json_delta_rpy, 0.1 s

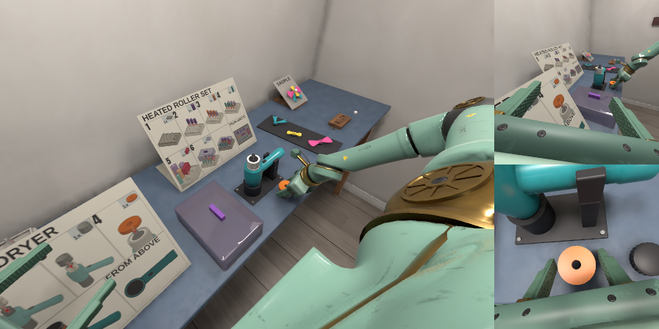R 375 -458 35, 53 13 -84, 25 -97 1, 66. L 349 83 291, 51 -85 -13, -85 -48 -23, 110. Base. Camera 99 -52 626, 54 -45 -71, -64 -77 0

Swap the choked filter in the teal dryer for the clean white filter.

{"right": {"position": {"x": 0.6, "y": -0.1, "z": -3.6}}}
